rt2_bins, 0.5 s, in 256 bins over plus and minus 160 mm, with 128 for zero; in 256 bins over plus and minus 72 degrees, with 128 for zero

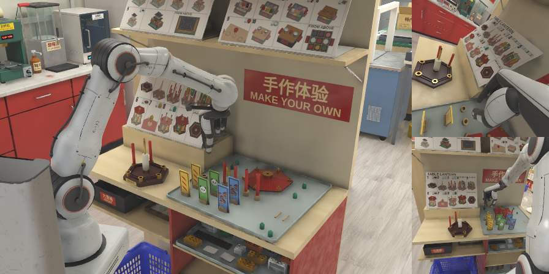R 628 -244 160, 1 2 -100, 91 42 2, 6, tips 22 47 176, 23 87 178, 9 62 106, -14 57 94, -31 56 84. Base. Camera -814 -572 831, 90 21 -39, 22 -97 0

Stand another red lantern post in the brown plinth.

0 114 79 119 128 129 121 244 128 128 128 128 128 128 128 128 128 128 128 128 128 128 128 128 128 128
